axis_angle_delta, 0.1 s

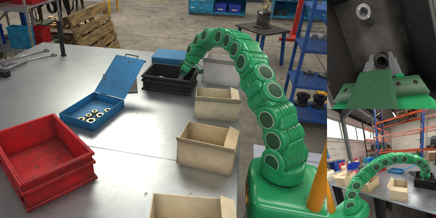R 591 -635 947, 40 -7 -91, -17 -99 1, 36. Camera 302 1016 1688, 20 -85 -49, -97 -24 1

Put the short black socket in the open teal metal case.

position: 0.0 0.1 4.2; rotation: -0.15 -0.05 -0.99 0.5; gripper: 0.0
